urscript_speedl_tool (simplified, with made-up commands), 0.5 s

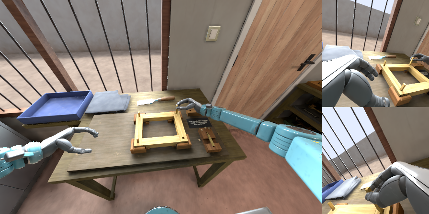R 108 452 490, -95 30 -7, -9 -8 99, 4, tips 19 37 124, 21 56 125, 5 54 125. L -279 395 220, 81 58 8, 10 0 -99, 56, tips 15 -11 124, 21 -82 126, 4 -82 126. Base. Head -9 43. Camera 576, 0 68 73, 100 0 0

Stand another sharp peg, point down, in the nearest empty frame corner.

right: speedl(in_tool([0.002, 0.000, 0.000, 0.00, 0.00, 0.00]), a=5)
right: rq_move(255)
right: set_thumb([0.004, -0.003, 0.001])
right: set_index([0.000, 0.002, 0.001])
right: set_middle([0.000, 0.007, 0.005])
left: speedl(in_tool([0.000, 0.000, 0.000, 0.00, 0.00, 0.00]), a=5)
left: rq_move(106)
left: set_thumb([0.000, 0.000, 0.000])
left: set_index([0.000, 0.000, 0.000])
left: set_middle([0.000, 0.000, 0.000])
set_base([0.000, 0.000, 0.000])
set_head([0.00, 0.00])
